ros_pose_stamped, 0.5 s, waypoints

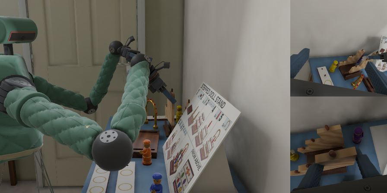R 705 -373 179, 62 -21 -76, -31 -95 0, 59. L 750 26 324, 55 -79 -26, -79 -60 15, 110. Camera 119 -1446 468, 38 90 -22, 92 -39 -1
right_pose: {position: {x: 0.7053, y: -0.3734, z: 0.1794}, orientation: {x: 0.925, y: -0.147, z: 0.345, w: 0.056}}
right_gripper: {position: 0.0585}
left_pose: {position: {x: 0.7499, y: 0.0262, z: 0.3239}, orientation: {x: 0.731, y: -0.310, z: 0.516, w: 0.321}}
left_gripper: {position: 0.1100}

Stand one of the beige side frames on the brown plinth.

right_pose: {position: {x: 0.6713, y: -0.4213, z: 0.1827}, orientation: {x: 0.936, y: 0.017, z: 0.351, w: -0.006}}
right_gripper: {position: 0.0460}
left_pose: {position: {x: 0.7495, y: 0.0271, z: 0.3242}, orientation: {x: 0.731, y: -0.310, z: 0.516, w: 0.321}}
